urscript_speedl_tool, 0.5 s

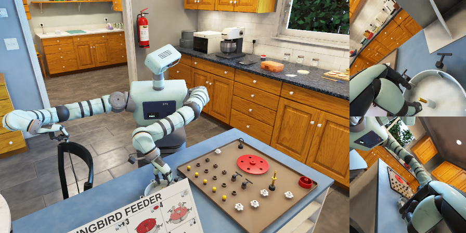R -469 551 864, 42 90 4, 90 -43 9, 0, tips 18 37 67, 15 40 105, 5 37 63. L -52 672 736, 0 100 0, -88 0 47, 18, tips 12 -19 105, 13 -61 106, 5 -37 62. Base. Camera 752, 0 45 89, 100 1 0

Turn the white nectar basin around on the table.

speedl(in_tool([0.000, 0.000, 0.000, 0.00, 0.00, 0.00]), a=5) # right
rq_move(255) # right
set_thumb([0.000, 0.000, 0.000]) # right
set_index([0.000, 0.000, 0.000]) # right
set_middle([0.000, 0.000, 0.000]) # right
speedl(in_tool([-0.002, 0.002, 0.051, 0.00, 0.00, 0.00]), a=5) # left
rq_move(199) # left
set_thumb([0.000, 0.000, 0.000]) # left
set_index([0.000, 0.000, 0.000]) # left
set_middle([0.000, 0.000, 0.000]) # left
set_base([0.000, 0.000, 0.000])
